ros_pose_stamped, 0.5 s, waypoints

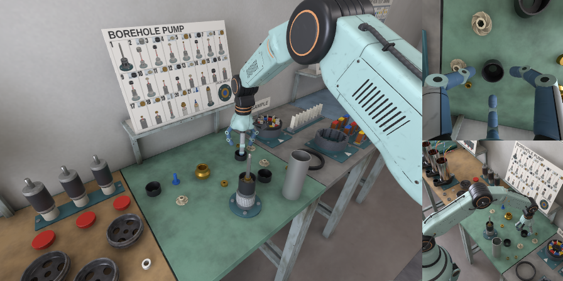R 574 -166 862, -1 0 -100, 17 99 0, 69, tips 0 -43 145, 37 21 145, -37 22 145. Base. Camera 75 308 1336, 70 -46 -55, -57 -82 -3
pose: {position: {x: 0.5741, y: -0.1659, z: 0.8624}, orientation: {x: -0.084, y: -0.996, z: 0.001, w: 0.003}}
gripper: {position: 0.0695}
thumb: {thumb_x: 0.0000, thumb_y: -0.0428, thumb_z: 0.1454}
index: {index_x: 0.0366, index_y: 0.0213, index_z: 0.1452}
middle: {middle_x: -0.0371, middle_y: 0.0217, middle_z: 0.1452}
base: {forward: 0.0000, left: 0.0000, turn_left: 0.000}

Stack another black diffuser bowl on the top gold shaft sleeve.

pose: {position: {x: 0.5733, y: -0.1653, z: 0.8283}, orientation: {x: -0.084, y: -0.996, z: 0.002, w: 0.001}}
gripper: {position: 0.0696}
thumb: {thumb_x: 0.0000, thumb_y: -0.0425, thumb_z: 0.1456}
index: {index_x: 0.0370, index_y: 0.0214, index_z: 0.1452}
middle: {middle_x: -0.0367, middle_y: 0.0217, middle_z: 0.1452}
base: {forward: 0.0003, left: -0.0002, turn_left: 0.000}
